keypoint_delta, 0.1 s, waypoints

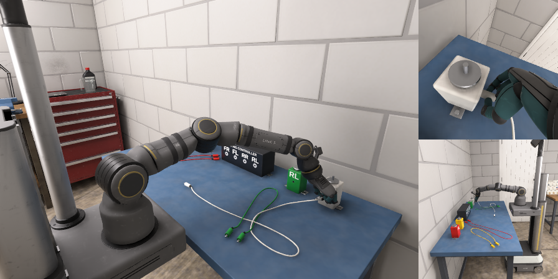R 390 490 718, 21 88 42, 49 27 -83, 1, tips 9 30 89, 15 49 91, 6 38 53. Base. Camera 526, -1 34 94, 100 2 0

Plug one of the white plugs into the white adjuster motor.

R500501497498499502495497511t507515492i503484490m500500500 B500500500
